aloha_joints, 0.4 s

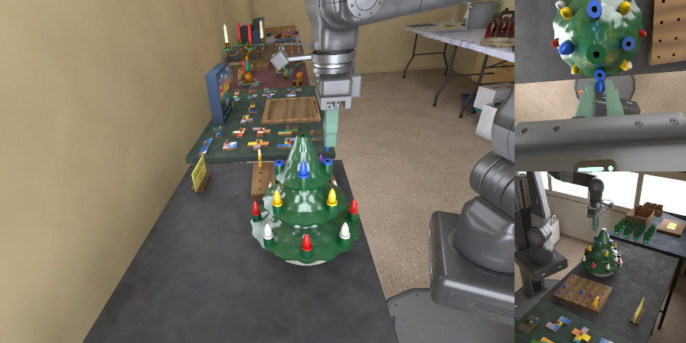R joints -33 9 86 0 85 14, 405 148 250, 0 0 -100, 33 -94 0, 13. Torso joints 301. Base. Camera 300 649 478, 40 -77 -50, -90 -42 -9
[-0.581, 0.150, 1.508, -0.003, 1.485, 0.244, 0.12, 0.301, 0.000, 0.000, 0.000]

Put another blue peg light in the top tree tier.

[-0.581, 0.154, 1.524, -0.003, 1.465, 0.245, 0.00, 0.301, 0.000, 0.000, 0.000]
